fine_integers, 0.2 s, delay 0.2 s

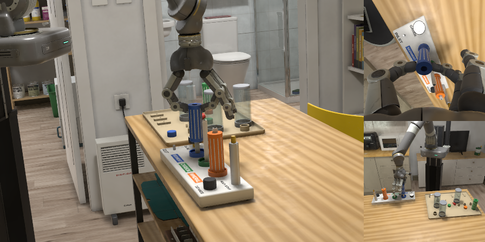R 598 -90 156, 1 1 -100, 100 5 1, 29, tips 0 -28 158, 30 96 176, 0 24 160, -30 95 176. Base. Camera 951 -1618 534, -24 94 -25, 97 23 -7
59820,-8952,15624,-21637,-22730,-190,2877,0,-2823,15763,3034,9555,17618,0,2384,15972,-3034,9483,17603,0,0,0

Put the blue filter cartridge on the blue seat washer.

59819,-8950,11819,-21670,-22764,-257,1337,0,-2238,15546,3034,9545,17625,0,1395,15575,-3034,9446,17620,-9,1,4
